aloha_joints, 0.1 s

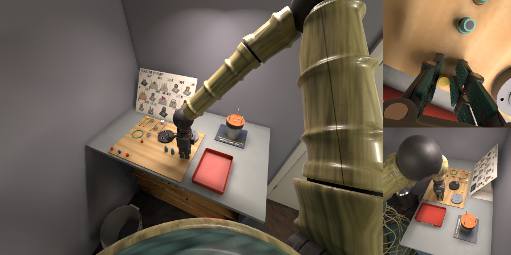R joints 130 20 33 124 -71 -40 10, 586 -91 913, 0 0 -100, 91 -42 0, 22. Torso joints 667. Base. Head -13 43. Camera 131 -19 1521, 71 -16 -68, -23 -97 0
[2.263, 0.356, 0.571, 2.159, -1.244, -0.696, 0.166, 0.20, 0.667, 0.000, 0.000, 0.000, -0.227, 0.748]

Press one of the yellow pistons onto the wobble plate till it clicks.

[2.263, 0.356, 0.571, 2.158, -1.244, -0.697, 0.166, 0.08, 0.667, 0.000, 0.000, 0.000, -0.226, 0.748]
